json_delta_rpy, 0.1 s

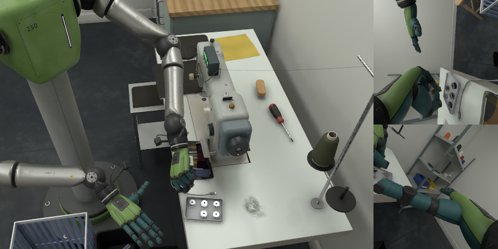R 676 -196 72, 44 -4 -90, 90 -2 44, 96, tips 122 1 31, 26 136 106, 4 153 102, -18 145 97, -38 124 85. L 703 21 74, 69 8 -72, -23 97 -12, 3, tips 17 -33 107, 19 -57 108, 6 -44 64, -10 -42 57, -22 -41 52. Camera 1101 -517 1127, -42 53 -74, 78 63 1

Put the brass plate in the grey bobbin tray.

{"left": {"position": {"x": 11.6, "y": -8.5, "z": -7.7}, "rotation": {"roll": 0.7, "pitch": -0.2, "yaw": -1.0}, "grip": 0.00}}
